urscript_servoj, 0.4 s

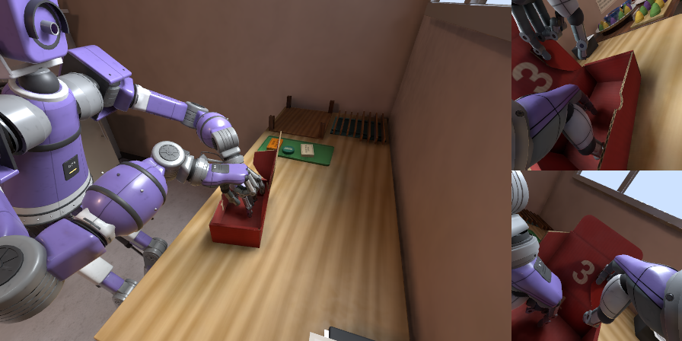R joints 97 34 -79 115 17 -69 70, 579 -7 961, 41 12 -91, 87 25 42, 39, tips 15 9 125, 16 84 125, 7 44 74, -10 40 66. L joints 78 39 -60 101 54 -60 10, 538 70 837, 1 -1 -100, -72 69 -2, 42, tips 15 -6 124, 15 -82 126, 6 -43 71, -10 -41 63. Torso joints 404. Base. Camera 691 -450 1372, -16 79 -59, 98 19 -2
servoj([1.6910, 0.6017, -1.3780, 2.0059, 0.2908, -1.1967, 1.2304]) # right
rq_move(151) # right
set_thumb([0.015, 0.009, 0.125]) # right
set_index([0.016, 0.084, 0.125]) # right
set_middle([0.007, 0.044, 0.074]) # right
set_ring([-0.010, 0.040, 0.066]) # right
servoj([1.3616, 0.6754, -1.0555, 1.7662, 0.9476, -1.0396, 0.1735]) # left
rq_move(144) # left
set_thumb([0.015, -0.006, 0.124]) # left
set_index([0.015, -0.082, 0.126]) # left
set_middle([0.006, -0.043, 0.071]) # left
set_ring([-0.010, -0.041, 0.063]) # left
set_torso([0.404])
set_base([0.000, 0.000, 0.0000])

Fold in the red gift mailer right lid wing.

servoj([1.6924, 0.5985, -1.3778, 1.9967, 0.2944, -1.1912, 1.2264]) # right
rq_move(148) # right
set_index([0.015, 0.087, 0.125]) # right
set_middle([0.007, 0.044, 0.075]) # right
servoj([1.3452, 0.6718, -1.0667, 1.7454, 0.9379, -1.0253, 0.1655]) # left
rq_move(185) # left
set_thumb([0.015, -0.012, 0.124]) # left
set_index([0.015, -0.080, 0.126]) # left
set_base([0.000, 0.000, 0.0001])
